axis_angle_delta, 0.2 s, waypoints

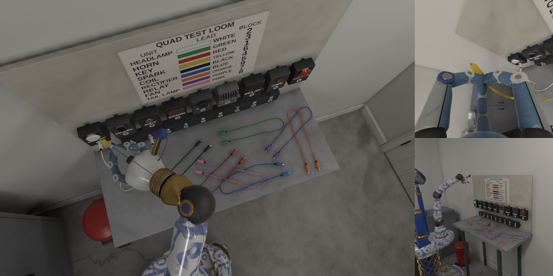R 504 -20 590, 75 59 -32, -25 -20 -95, 0, tips 0 -7 131, 7 3 133, -9 2 134. Base. Camera 261 -171 1225, 30 -10 -95, -32 -95 0

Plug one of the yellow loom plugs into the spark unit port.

position: 0.2 -0.2 2.0; rotation: 0.36 -0.36 -0.86 3.2; gripper: 1.4; thumb: 0.0 1.4 -1.2; index: -2.4 -1.3 -2.5; middle: 2.4 -1.0 -2.4
base: 0.0 0.0 0.0
